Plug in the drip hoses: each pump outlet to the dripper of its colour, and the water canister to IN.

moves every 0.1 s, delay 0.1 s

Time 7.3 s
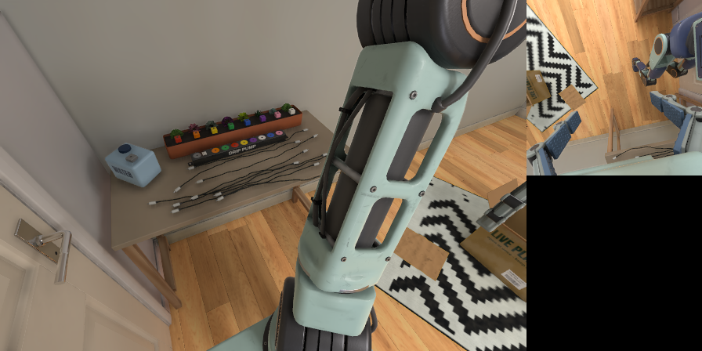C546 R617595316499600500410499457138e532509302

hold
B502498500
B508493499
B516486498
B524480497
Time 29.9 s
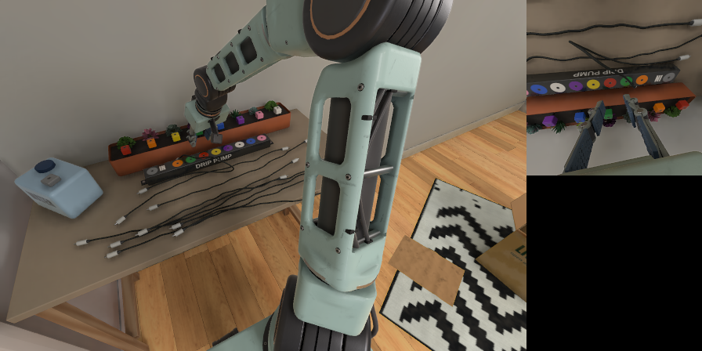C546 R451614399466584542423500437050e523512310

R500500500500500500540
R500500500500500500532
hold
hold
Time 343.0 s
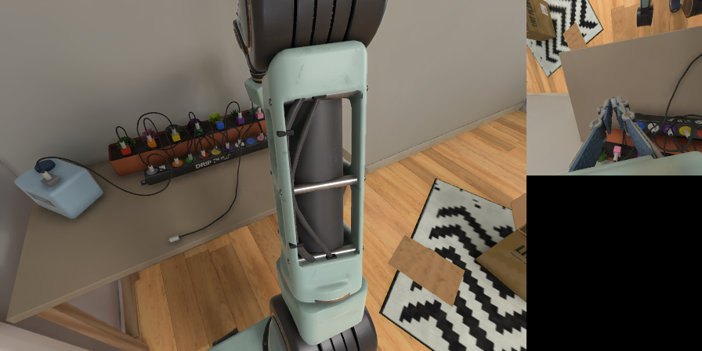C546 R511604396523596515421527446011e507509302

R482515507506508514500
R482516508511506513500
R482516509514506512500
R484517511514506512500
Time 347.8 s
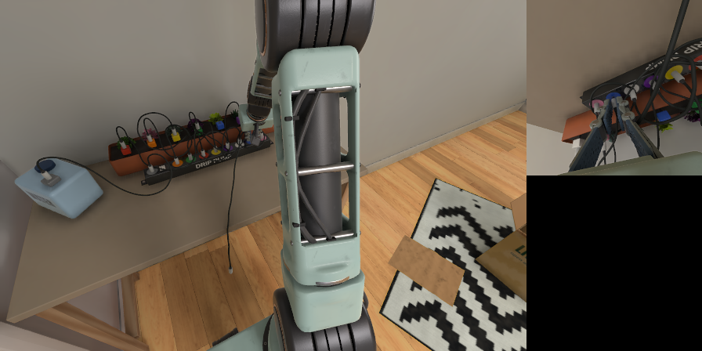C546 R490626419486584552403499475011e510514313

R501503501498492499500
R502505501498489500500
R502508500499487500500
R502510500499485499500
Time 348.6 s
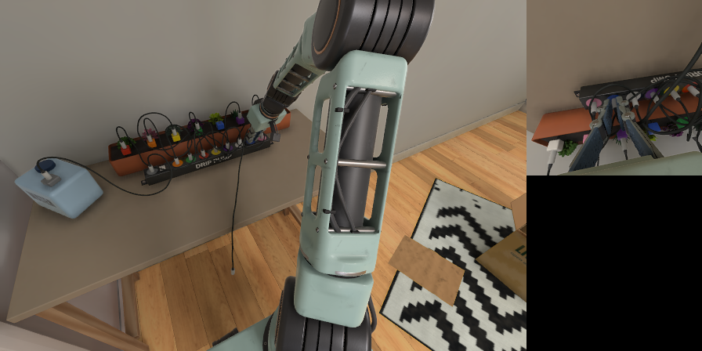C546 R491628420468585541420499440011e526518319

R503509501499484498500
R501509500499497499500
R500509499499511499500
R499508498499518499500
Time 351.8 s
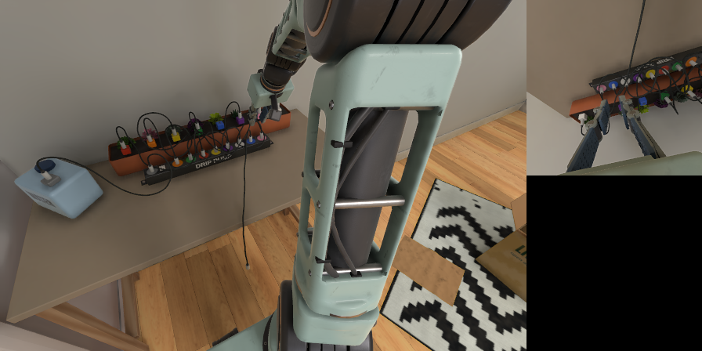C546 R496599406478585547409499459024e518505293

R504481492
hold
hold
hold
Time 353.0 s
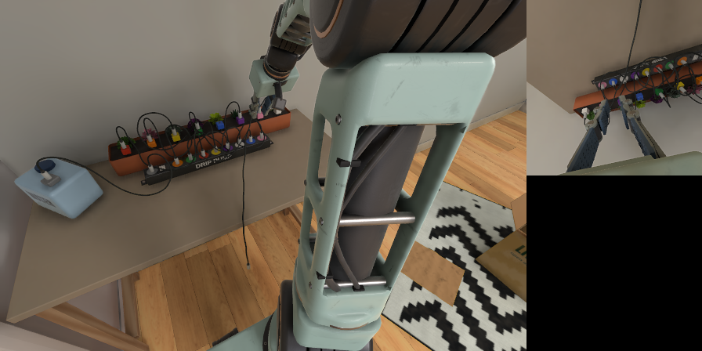C546 R497592403478585547409499459024e518504287

hold
hold
hold
hold
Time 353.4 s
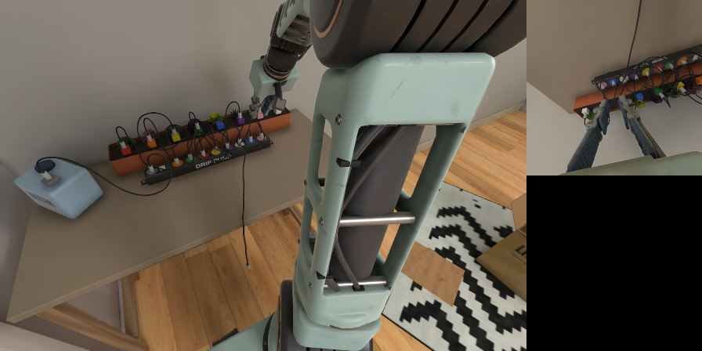C546 R497592403478585547409499459024e518504287

hold
hold
B496496500
B489490500
R501500500 B482482500
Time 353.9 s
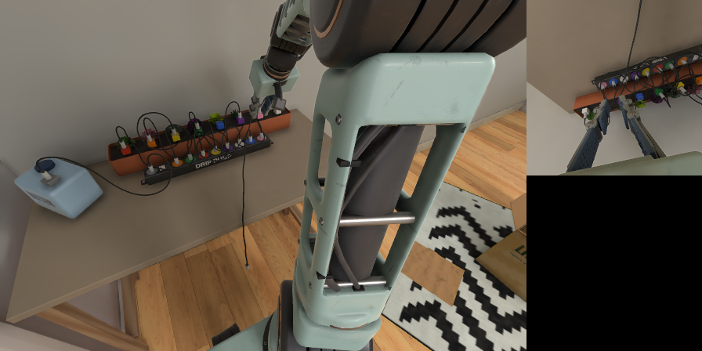C546 R498592403478586547409499459024e519504287

B477476499
B472472499
B469469500
B468467500
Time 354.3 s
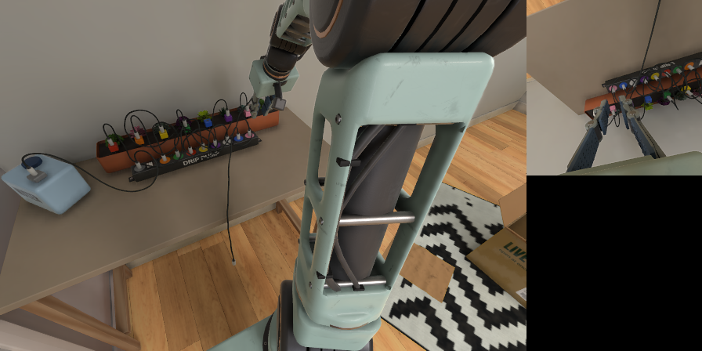C546 R497592403478586547409499459024e518504287

B469468500
B472471499
B476476499
B482481500
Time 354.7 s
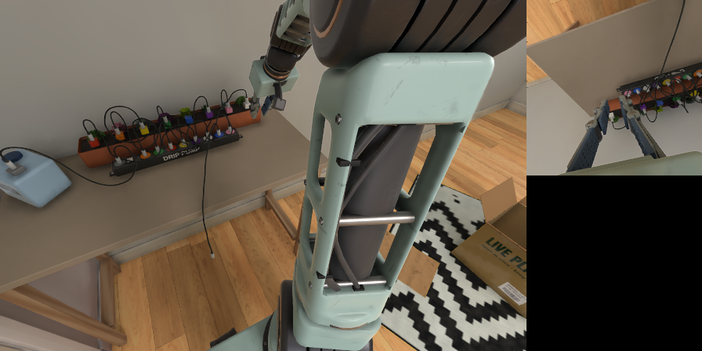C546 R497592403478585547409499459024e518504287

B489488500
hold
hold
hold
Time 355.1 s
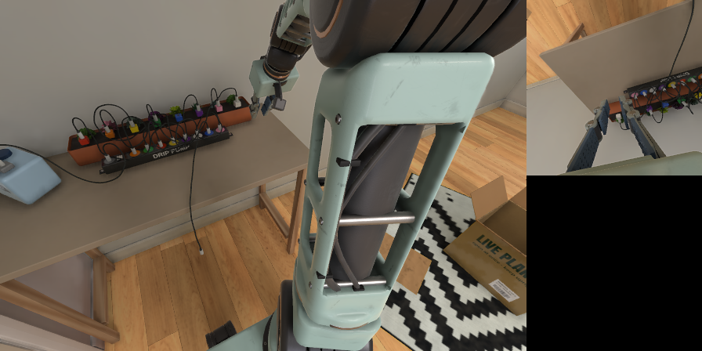C546 R497592403478585547409499459024e518504287

hold
hold
hold
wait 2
Re494500500
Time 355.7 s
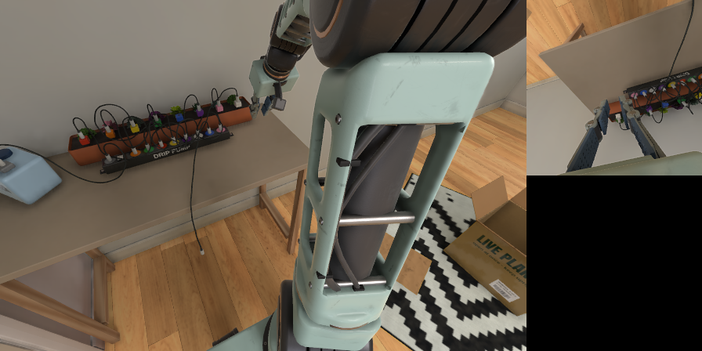C546 R497592403478585547409499459024e518504287

hold
Re493500499
hold
Re493500500
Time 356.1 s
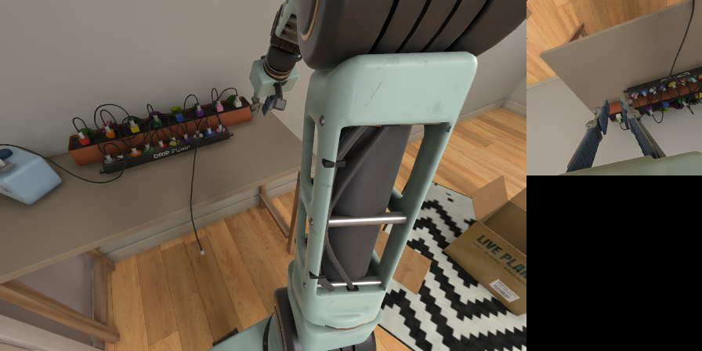C546 R497592403478585547409499459024e516504287

hold
Re493500500
hold
R499501500e492501500
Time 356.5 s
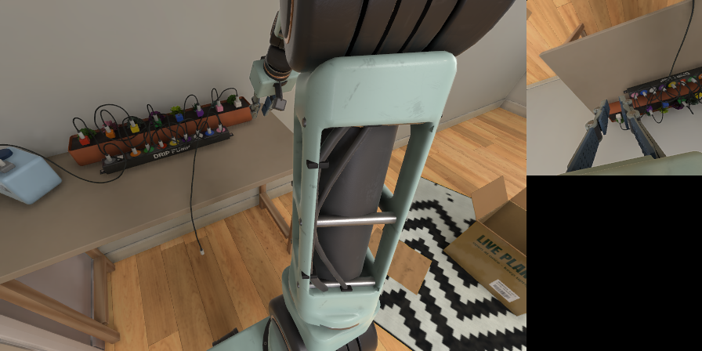C546 R497592403478585547409499459024e513504287

Re490501500
hold
Re491501501
Re487502501
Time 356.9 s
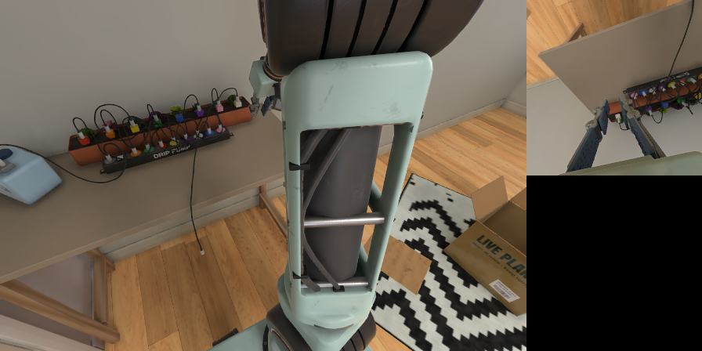C546 R498592404478585547409500459024e509504287

Re487502501
R501501500500500500508e487502501
R496503493499501501500
R489506483499503500500
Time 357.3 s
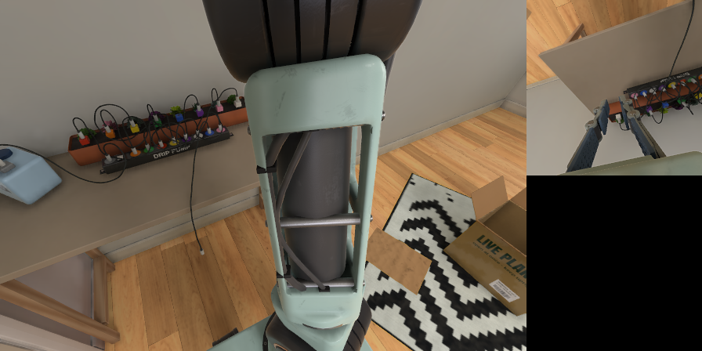C546 R497592403478585547409499459028e505505287

R483510472500506500500
R477514464499507500500
R475517460498508500500
R474518460499508500500
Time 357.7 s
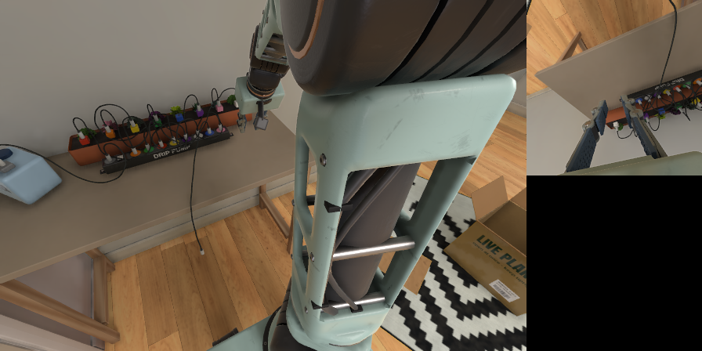C546 R489597390482586548406499467032e513502278

R474519460499508500500
R475519461499508500500
R475521462499508500500
R476523462498508500500
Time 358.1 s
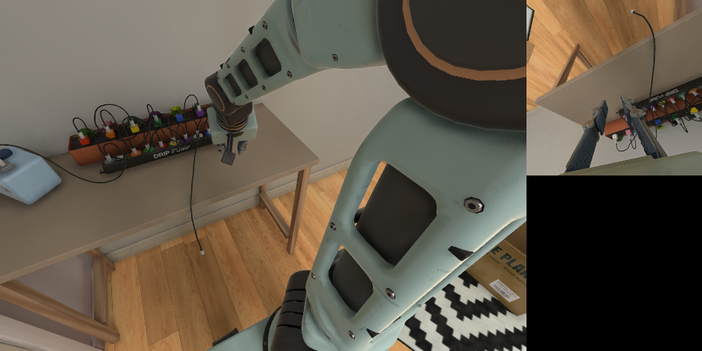C546 R476607370490587549402500480032e524502272

R476526463498509500500
R476528464498509500500
R476530465498508501500
R477531467498508501500
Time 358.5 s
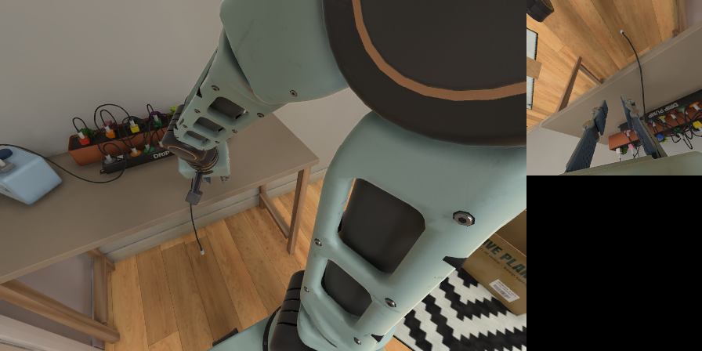C546 R467618356496587549400500491032e519502272

R479533468498508501500
R479536469498508500500
R479539470498508500500e453508504
R480540473498508501500e448512499
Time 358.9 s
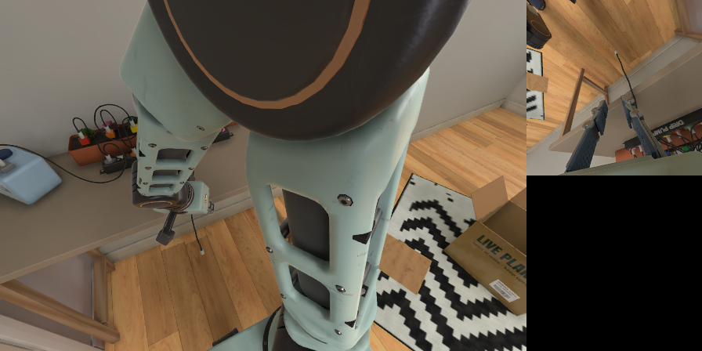C546 R458633342502588547400501504032e504503275

R482541476498508501500
R484544478498508500500
R485546480498508500500
R486547483498508500500
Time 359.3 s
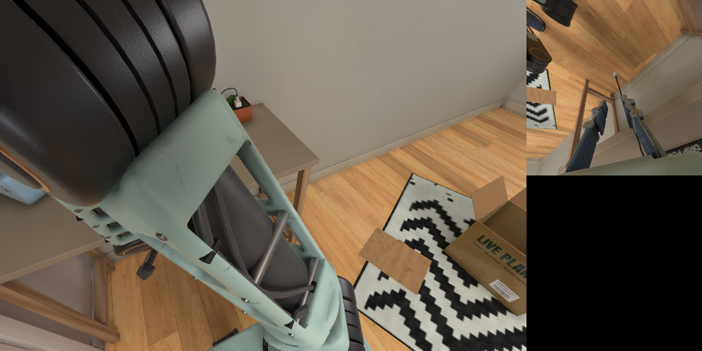C546 R450652332508589545401501516032e480510274

R488548487498508500500
R489549490498508501500
R491543492498506501500
R494535495499504500500
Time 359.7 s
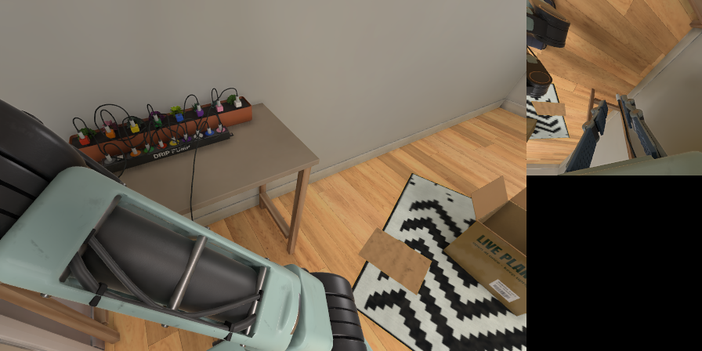C546 R445673327514589542404502528032e456526271

R497523497
hold
R500500500
hold
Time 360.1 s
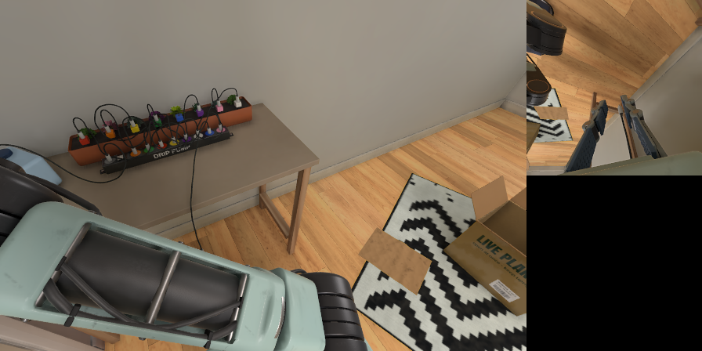C546 R444681326515590542405502531032e448535270

hold
hold
R502506510501500500497
R504512520502500499500
R504513524
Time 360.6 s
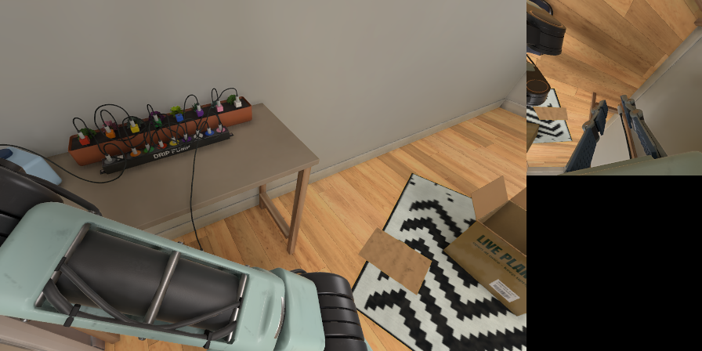C546 R444682328515589542405502531032e446536270

R504511523502500499500
R504507518
R503503512
R503500507
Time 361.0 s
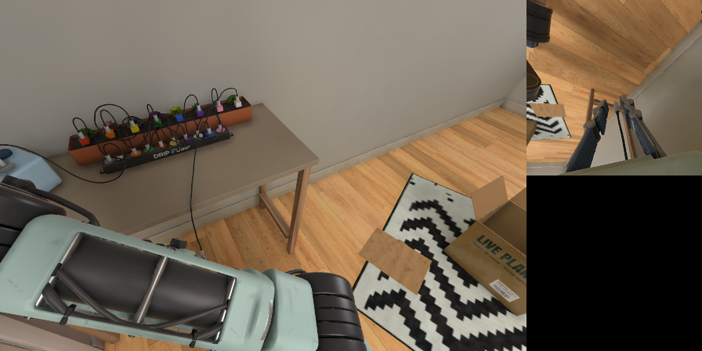C546 R446687337517588544405503531029e442543273

hold
hold
hold
R501502503499500500495
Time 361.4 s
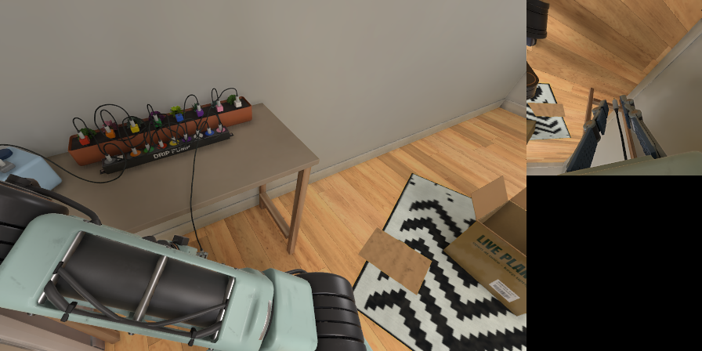C546 R447687339517588544405502531029e442544273

R502503507499500501471
hold
hold
hold
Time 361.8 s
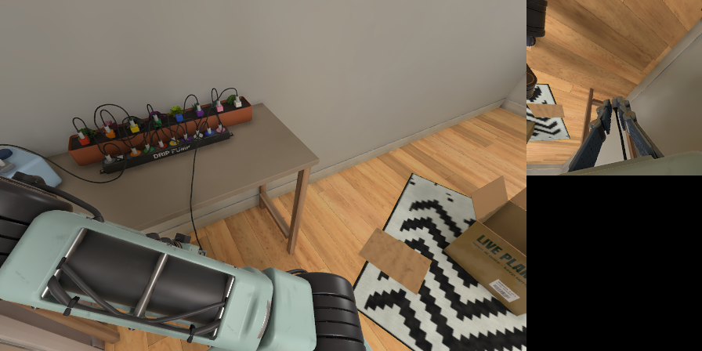C546 R447687341516589544405502531012e441544275

hold
hold
R501487500500499500500
R502472500500497500500
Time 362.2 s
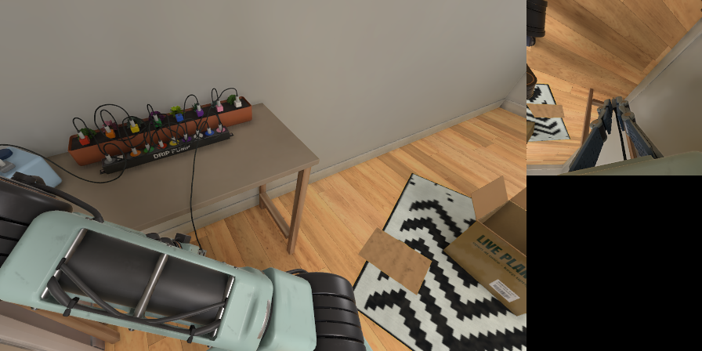C546 R448685341516588544405502530011e443542275

R502458499501494500500e531460500
R503451499501491500500
R503448499501490500500
R503448501501490500500
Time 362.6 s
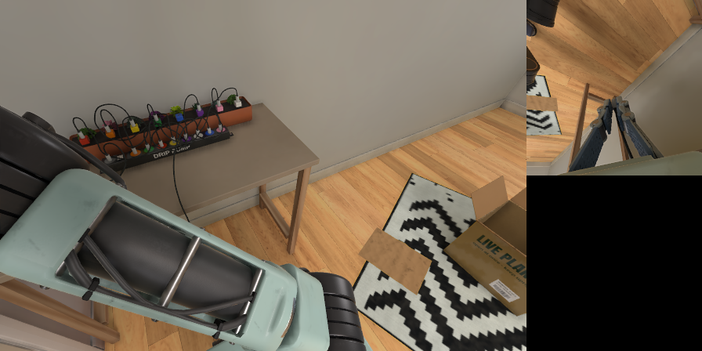C546 R448668340510588546402501520011e454528274

R502447502501490500500
R502447504501490500500
R502449507502491499500
R500448510502491499500
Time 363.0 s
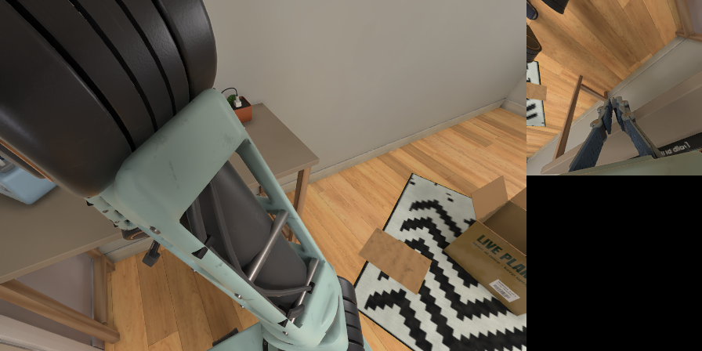C546 R449642342502588548400500503011e486508275

R498450516501490500500
R497454524501490500500
R494460532501490500500
R492466538502490500500
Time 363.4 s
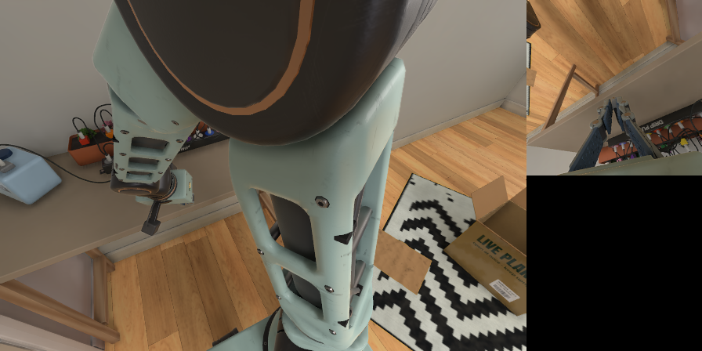C546 R448624349495587548401500489011e502503275

R491472544502490500500
R490478547502490500500
R490484549502490500500
R490487550502490500500
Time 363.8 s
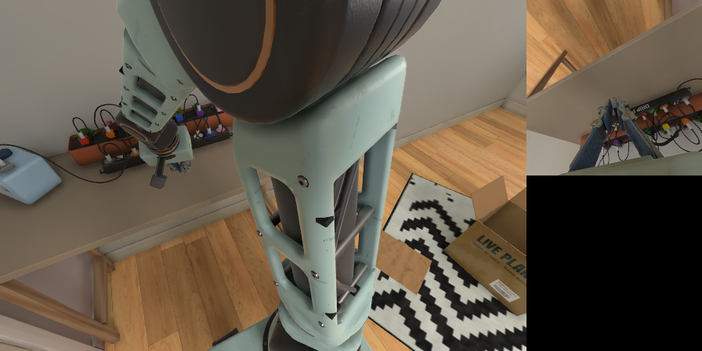C546 R444613368488587548403500475011e502504278

R489489550502490500500
R489491550502490500500
R489494550502489501500
R488496551501489501500
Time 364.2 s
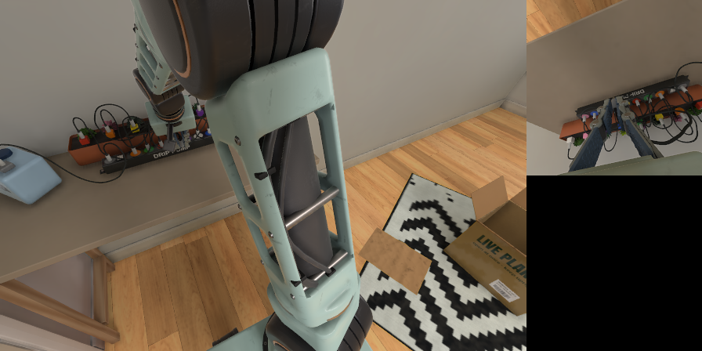C546 R439608391480586546408500461011e496507290

R488497551501490501500
R487498550502490500500
R486499550502490500500
R485500549502490501500
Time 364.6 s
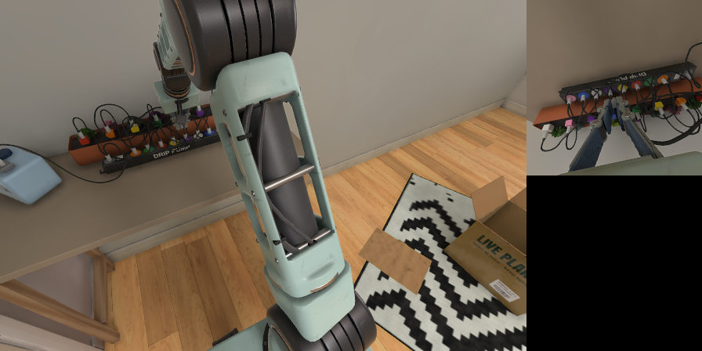C546 R433607416472586543416500445011e492518312

R483502549502491501500
R482502547501494501500
R483502540501497500500
R486501530
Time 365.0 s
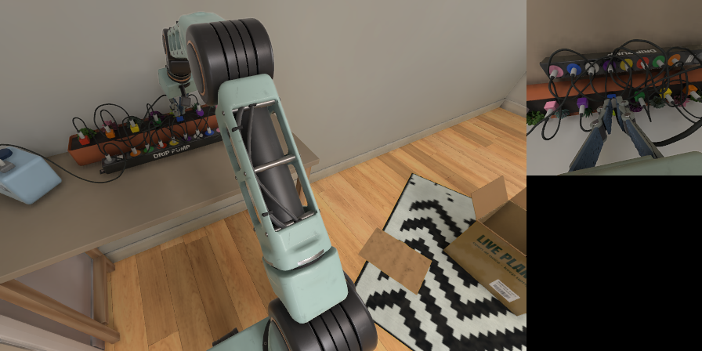C546 R426608434467586540422499438011e489530327

R492499516
hold
R500499501
hold
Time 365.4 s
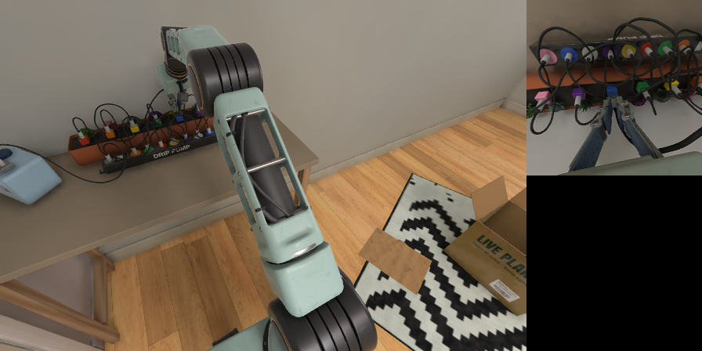C546 R423608440467585541422500437011e486538333

hold
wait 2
R500504500
R500508500500500501500
R500508500
